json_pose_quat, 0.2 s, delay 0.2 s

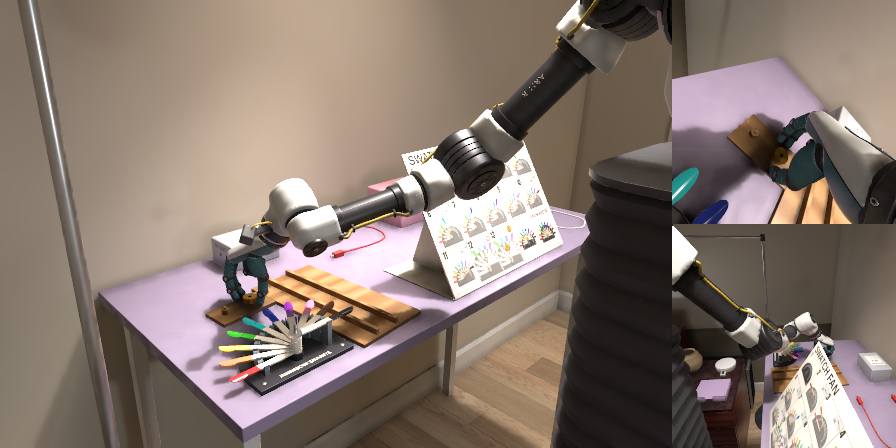R 423 -616 24, 0 0 -100, 35 -94 0, 37, tips 15 21 124, 24 73 126, 6 73 125, -10 41 66, -21 39 60. Base. Camera 858 232 508, -57 -75 -34, -79 61 -1
{"arm": {"position": [0.423, -0.616, 0.024], "rotation": [0.001, 0.984, 0.176, 0.001], "gripper": 0.037, "thumb": [0.015, 0.021, 0.124], "index": [0.024, 0.073, 0.126], "middle": [0.006, 0.073, 0.125], "ring": [-0.010, 0.041, 0.066], "little": [-0.021, 0.039, 0.060]}, "base": [0.000, 0.000, 0.000]}

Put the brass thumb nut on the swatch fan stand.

{"arm": {"gripper": 0.020, "thumb": [0.015, 0.029, 0.124], "index": [0.024, 0.063, 0.126], "middle": [0.006, 0.064, 0.125], "ring": [-0.010, 0.041, 0.065]}}
